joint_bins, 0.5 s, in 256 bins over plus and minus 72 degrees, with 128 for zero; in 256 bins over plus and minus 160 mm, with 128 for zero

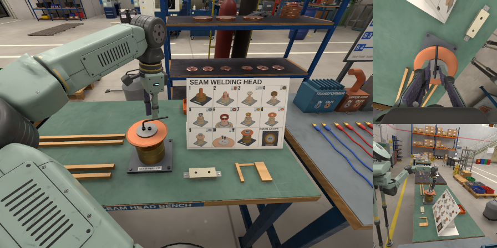R joints -61 117 78 94 64 103 -152, 698 81 213, -3 8 -100, -92 -40 0, 20. Torso joints 619. Base. Head -4 40. Camera 241 -5 538, 76 -5 -64, -6 -100 0

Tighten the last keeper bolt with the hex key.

127 126 130 134 132 125 131 0 128 128 128 128 128 128
